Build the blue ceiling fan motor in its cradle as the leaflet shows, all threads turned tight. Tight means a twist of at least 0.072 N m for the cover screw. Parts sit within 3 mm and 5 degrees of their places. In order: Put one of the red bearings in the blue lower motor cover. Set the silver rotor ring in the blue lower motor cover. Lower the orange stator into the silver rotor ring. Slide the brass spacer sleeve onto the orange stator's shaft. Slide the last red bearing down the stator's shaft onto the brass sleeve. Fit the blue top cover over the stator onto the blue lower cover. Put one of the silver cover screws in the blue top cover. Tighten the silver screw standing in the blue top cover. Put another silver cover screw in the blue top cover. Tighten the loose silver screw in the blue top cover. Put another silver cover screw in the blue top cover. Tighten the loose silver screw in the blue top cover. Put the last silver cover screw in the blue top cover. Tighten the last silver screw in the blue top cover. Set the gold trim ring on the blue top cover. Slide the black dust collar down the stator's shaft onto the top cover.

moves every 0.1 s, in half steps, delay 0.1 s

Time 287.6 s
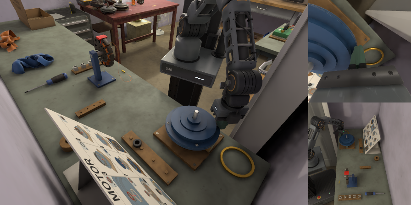C543 R567620350502600505600498507000e557522416

R472498468490508505500
R474498469
hold
R477498472
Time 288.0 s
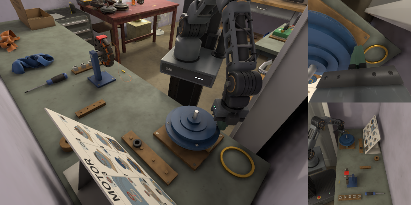C543 R567620350502600505600498499000e556522416

R485498484
R497498495
R501494498
R503490497
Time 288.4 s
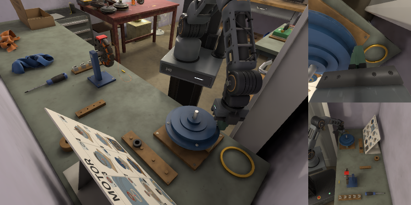C543 R567620350501600502600499499000e557521417

R494488500
R486490504497498503500
R489500504
R497506500
